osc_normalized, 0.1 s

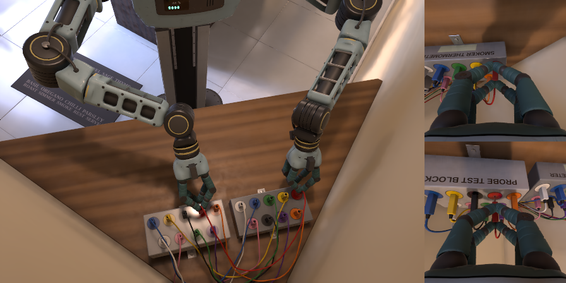R 635 -80 130, 70 7 -71, -8 100 1, 0, tips 19 -4 131, 19 5 132, -19 8 130, -19 -8 131. L 633 203 90, 48 -3 -87, 8 100 1, 0, tips 19 1 131, 19 -8 132, -19 -6 130, -19 6 130. Base. Camera 819 -126 906, -40 13 -91, 22 98 5

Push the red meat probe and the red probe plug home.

[0.003, 0.001, -0.027, 0.000, 0.000, 0.000, 0.99, 0.000, 0.000, 0.000, 0.000, 0.000, 0.000, 0.000, 0.000, 0.000, 0.000, 0.000, 0.000, 0.000, 0.001, -0.017, -0.004, -0.001, -0.005, 1.00, 0.000, 0.000, 0.000, 0.000, 0.000, 0.000, 0.000, 0.000, 0.000, 0.000, 0.000, 0.006, 0.000, 0.000, 0.000]
